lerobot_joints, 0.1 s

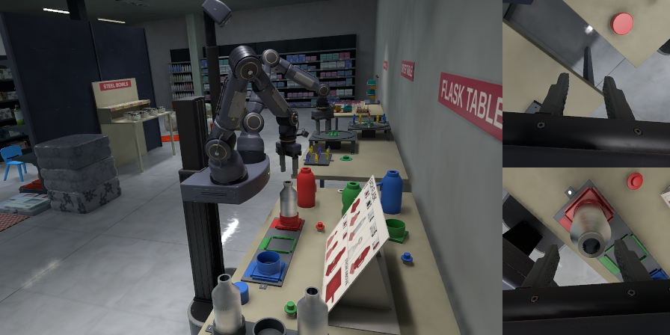R joints -7 27 28 129 -41 47 15, 303 -78 249, 0 0 -100, 78 -62 0, 66. L joints 29 13 3 101 -22 59 -70, 389 418 307, 0 0 -100, -82 -57 0, 41. Torso joints 584. Base. Camera 572 -1365 690, -30 90 -30, 95 30 -6
{"right_j1.pos": -6.9, "right_j2.pos": 26.5, "right_j3.pos": 27.5, "right_j4.pos": 128.9, "right_j5.pos": -41.1, "right_j6.pos": 46.9, "right_j7.pos": 15.1, "right_grip.pos": 60, "left_j1.pos": 28.5, "left_j2.pos": 13.3, "left_j3.pos": 3.5, "left_j4.pos": 100.8, "left_j5.pos": -22.0, "left_j6.pos": 58.9, "left_j7.pos": -70.3, "left_grip.pos": 37, "t1.pos": 583.8, "forward.pos": 0.0, "left.pos": 0.0, "turn_left.pos": 0.0}

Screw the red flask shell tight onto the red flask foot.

{"right_j1.pos": -9.2, "right_j2.pos": 33.2, "right_j3.pos": 34.0, "right_j4.pos": 122.5, "right_j5.pos": -43.1, "right_j6.pos": 52.6, "right_j7.pos": 1.7, "right_grip.pos": 60, "left_j1.pos": 28.5, "left_j2.pos": 13.4, "left_j3.pos": 3.5, "left_j4.pos": 100.7, "left_j5.pos": -22.1, "left_j6.pos": 59.0, "left_j7.pos": -70.3, "left_grip.pos": 37, "t1.pos": 583.3, "forward.pos": 0.0, "left.pos": 0.2, "turn_left.pos": 0.0}
